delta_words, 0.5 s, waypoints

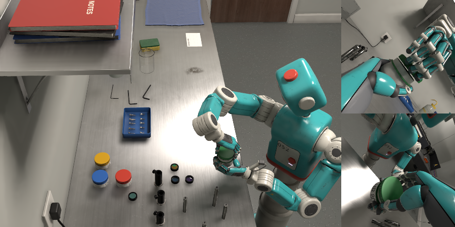R 190 948 819, 0 100 1, 100 0 6, 48, tips 12 1 83, 15 59 83, 2 59 83, -8 54 80, -18 55 72. L 182 975 827, -56 -40 73, 80 0 61, 40, tips 10 -8 83, 14 -63 84, 2 -52 84, -9 -56 80, -19 -57 72. Camera 1114, 1 69 72, 100 -1 0

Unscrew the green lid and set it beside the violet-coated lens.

R left 5 up 19 away 6 cw 12 close 15t499528496i498483498m501492499r500496500l500500500 L right 0 close 15t502467492i499518501m501515496r501501500l500500500
